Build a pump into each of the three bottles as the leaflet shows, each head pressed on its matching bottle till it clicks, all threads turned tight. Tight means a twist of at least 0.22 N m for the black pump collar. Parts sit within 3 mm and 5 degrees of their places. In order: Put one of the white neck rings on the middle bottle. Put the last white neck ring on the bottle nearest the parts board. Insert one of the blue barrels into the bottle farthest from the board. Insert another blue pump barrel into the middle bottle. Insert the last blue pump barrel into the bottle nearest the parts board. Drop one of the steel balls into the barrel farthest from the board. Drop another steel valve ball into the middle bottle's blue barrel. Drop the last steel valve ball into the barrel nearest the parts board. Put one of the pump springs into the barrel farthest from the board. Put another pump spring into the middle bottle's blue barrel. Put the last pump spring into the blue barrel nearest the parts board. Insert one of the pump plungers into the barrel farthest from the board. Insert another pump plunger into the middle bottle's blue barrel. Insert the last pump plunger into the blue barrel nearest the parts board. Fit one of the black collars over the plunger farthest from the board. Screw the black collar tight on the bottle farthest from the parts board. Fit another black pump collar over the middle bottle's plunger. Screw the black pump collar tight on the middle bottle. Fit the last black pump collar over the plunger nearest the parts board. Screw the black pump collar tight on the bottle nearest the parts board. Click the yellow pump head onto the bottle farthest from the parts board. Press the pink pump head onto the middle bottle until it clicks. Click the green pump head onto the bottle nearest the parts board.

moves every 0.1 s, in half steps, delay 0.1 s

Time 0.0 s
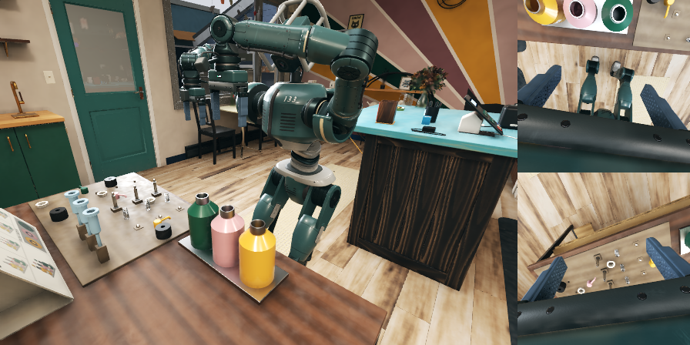C523 R439551501500600500566500425110e443488575 L481535420500600500434500576110e553493399

hold
R500494500 L500494500
R500480500e500482500 L500480500e500482500
R500464500e500464500 L500464500e500464500
R500456500e500456500 L500454500e500456500
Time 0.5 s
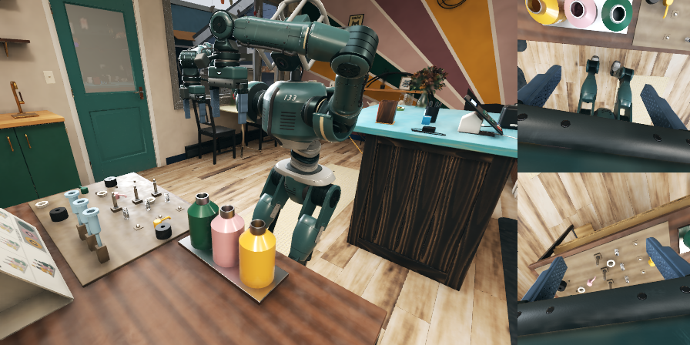C523 R439548501500600500566500425110e443486575 L481532420500600500434500576110e553492399

R500456500e500458500 L500456500e500458500
R500462500e500458500 L500462500e500460500
R500476500e498468499 L500476500e501468498
hold
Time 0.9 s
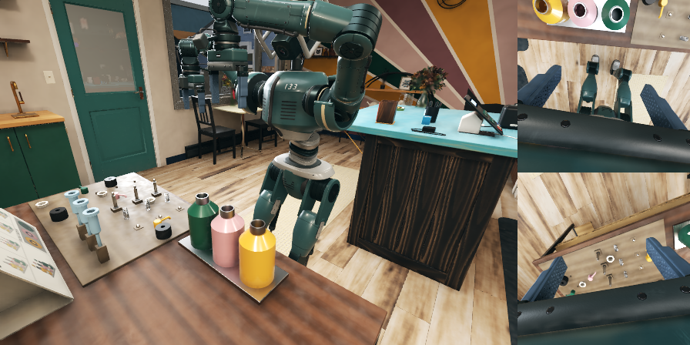C523 R439539501500600500566500425110e443477575 L481523420500600500434500576110e552482399

hold
R500500500
hold
hold
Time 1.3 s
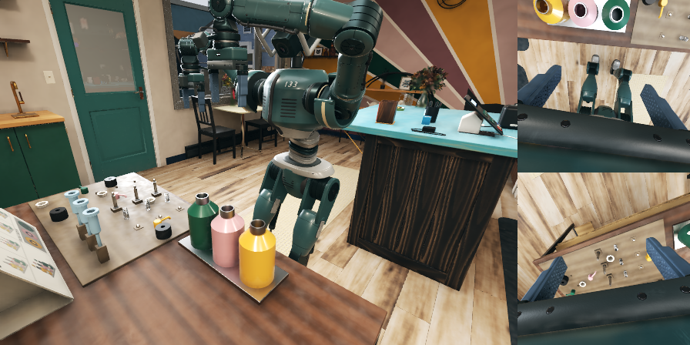C523 R439539501500600500566500425110e443475575 L481523420500600500434500575110e553481399

B500500502
B501498507
B502496516
B503493526
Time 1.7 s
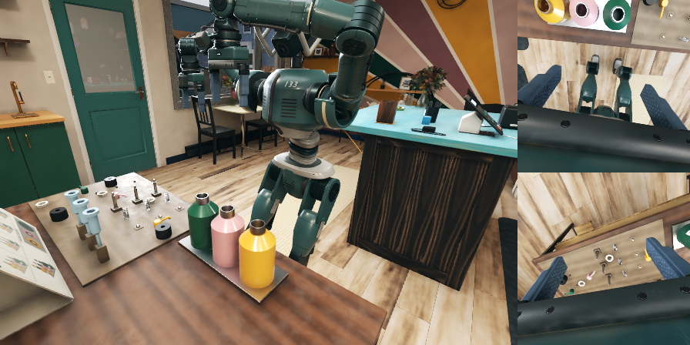C523 R439539500500600500567500426110e442475574 L482523419500600500433500575110e553481399

B504491535
B505489543
B506487551
B507485558
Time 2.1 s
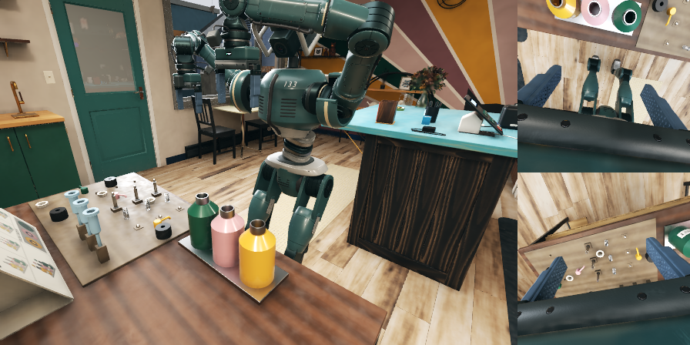C523 R437539490500600500575500433110e433475565 L489523415500600500425500567110e561481402

B507483564
B508482569
B509481574
L500500500 B510481577
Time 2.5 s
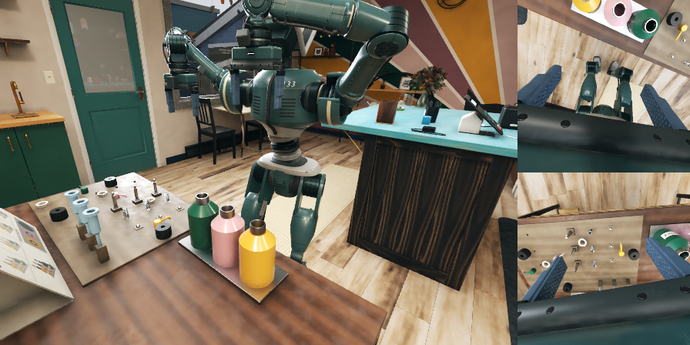C523 R435539473500600500586500450110e417475547 L501523409500600500414500551110e574481411

B510480580
B510479582
B510479582
B510480581
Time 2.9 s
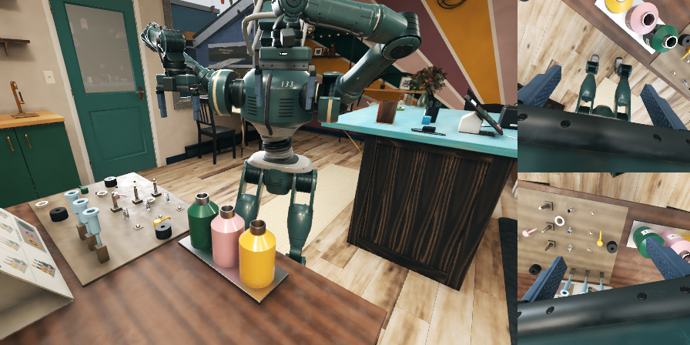C523 R439539451500600500596500472110e403475519 L518523406500600500404500528110e588481424

B510480580
B509481576
B509481573
B508483568
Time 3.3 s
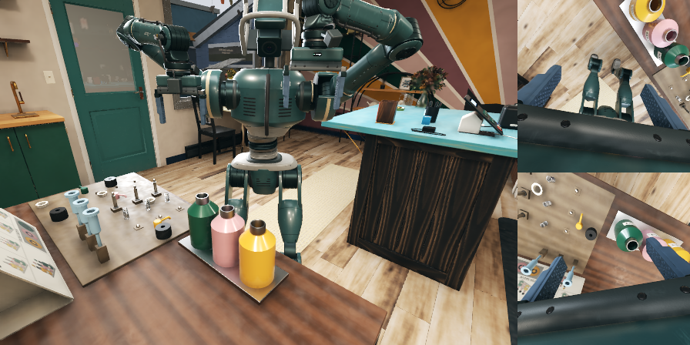C523 R447539432500600500600500495110e397475489 L535523406500600500400500505110e598481441

B507484562
B506486555
B506487549
B505490541
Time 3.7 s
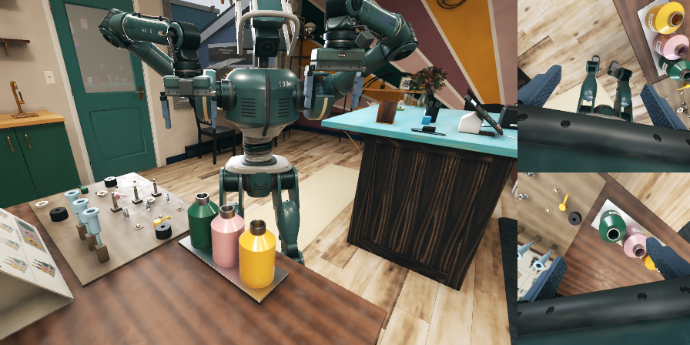C523 R456539419500600500599500513110e397475464 L547523409500600500401500487110e604481456

B504492532
B503494523
B501496514
hold
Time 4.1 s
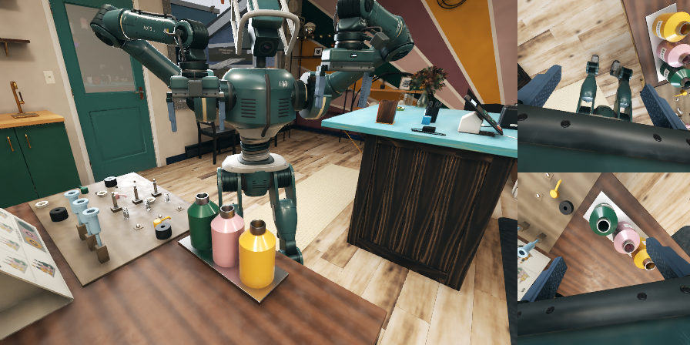C523 R462539413500600500598500522110e398475451 L553523411500600500402500478110e605481464

hold
hold
hold
hold
hold
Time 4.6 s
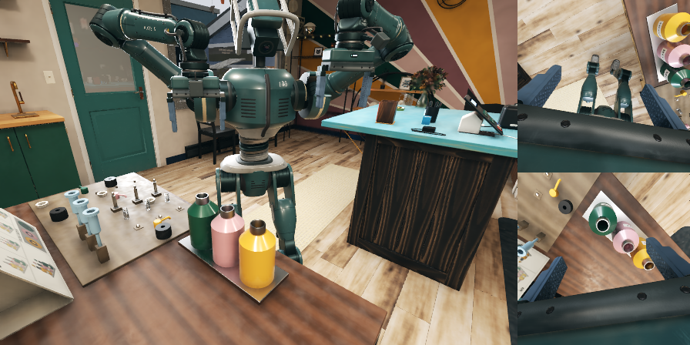C523 R462539413500600500597500522110e399475450 L553523412500600500403500478110e605481465

R485496487502498501460
R467496471504494501460
R437504452506488502460
R412512439508486502460
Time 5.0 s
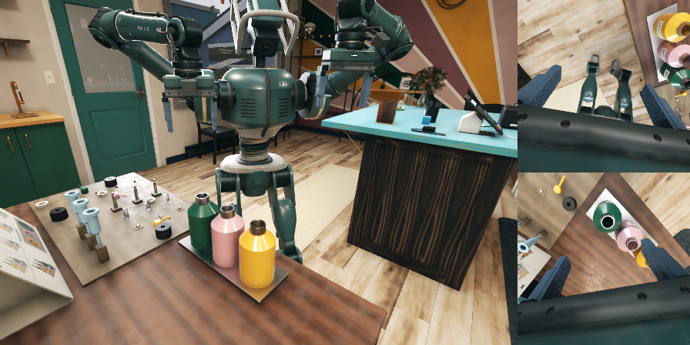C523 R457538409500600502597500526093e397477450 L553523412500600500403500478110e605481465

R395518438509484505460
R387522444509482505468
R382524455509482505500
R377526464508484507500
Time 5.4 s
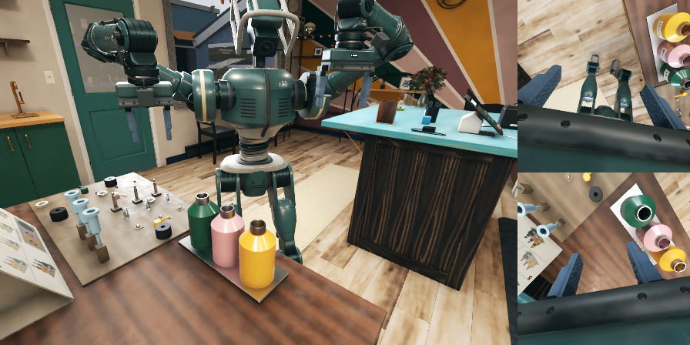C523 R434543397498600509593499538057e390486450 L553523412500600500403500478110e605481465

R374528474508484507500
R373528484508482507500
R371530493508482507500
R370530502506482508500
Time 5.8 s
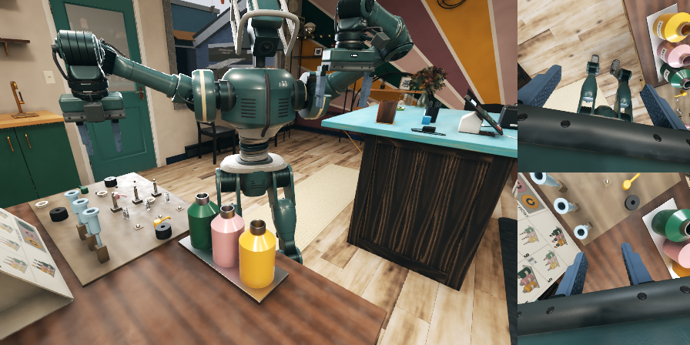C523 R407549392493599515587499549048e384495452 L553523412500600500403500478110e605481465

R370530510506482508500
R372530517508484509500e476544524
R374532525508484509500e481526530
R376532532507482510500e487500536
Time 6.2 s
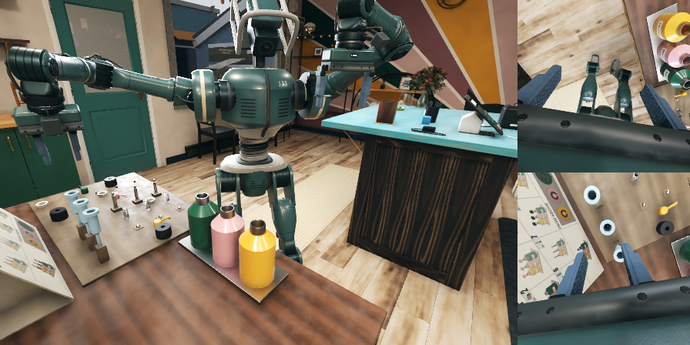C523 R380556395487597520580499560048e378506457 L553523412500600500403500478110e605481465

R380530540507482510500e491486537
R385530545507484510500e494484536
R389532551505484510500e496478536
R389536557506484508500e500474535
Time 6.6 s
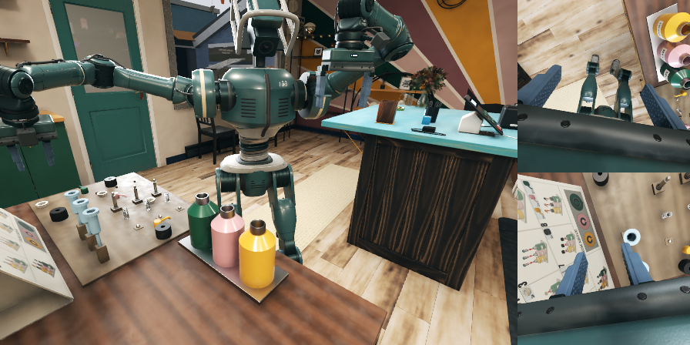C523 R356564404479595523572499570048e376505465 L553523412500600500403500478110e605481465

R389536565505484510500e501472532
R394538569507484510500e502478528
R399540573507482510500e501482525
R405544576505482510500e501484523
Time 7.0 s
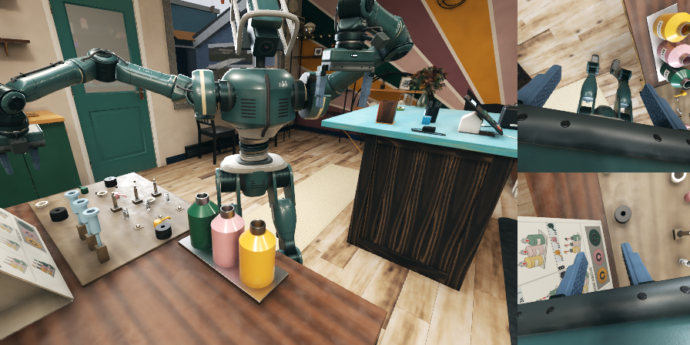C523 R334573418470592525562499578048e376500472 L553523412500600500403500478110e605481465

R410548580505484510500
R413548583505484510500
R419554583505482510500
R425558586505482512500
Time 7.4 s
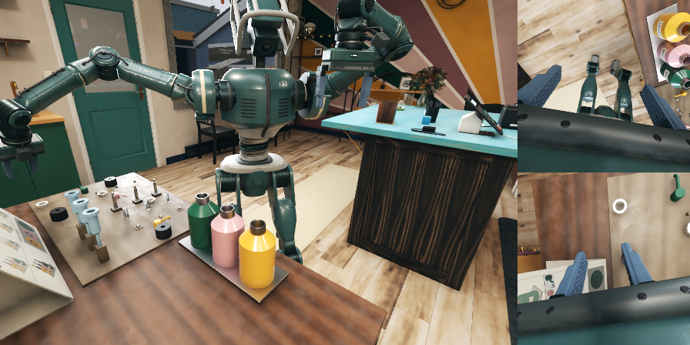C523 R315584436461589524552499586048e375499476 L553523412500600500403500478110e605481465

R433566585505482512500
R440572583504484509500
R450578571504484509500
R460580557504484509500
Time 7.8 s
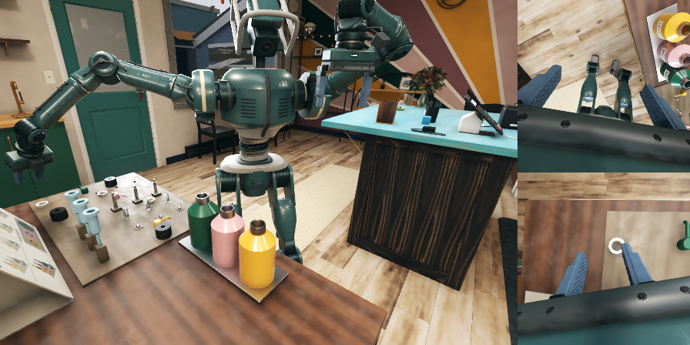C523 R301599454452585521540500591048e374502478 L553523412500600500403500478110e605481465

R476570539502488507500
R487550521501492504500
R495528509
hold
